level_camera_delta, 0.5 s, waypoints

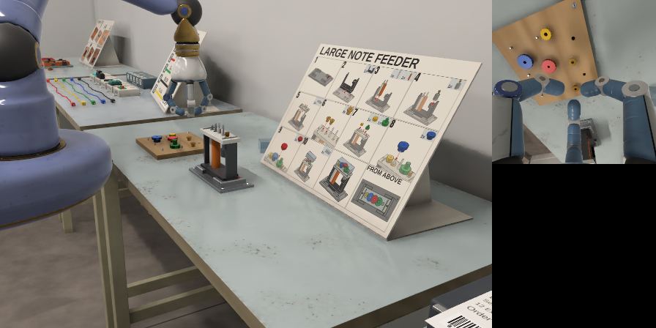R -140 259 1156, 0 100 0, 95 0 -33, 23, tips 0 -22 132, 15 9 132, -15 9 132. Base. Camera 340, 0 32 95, 100 -1 0

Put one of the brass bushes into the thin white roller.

R493528520501496501499t500503500i501500500m499500500
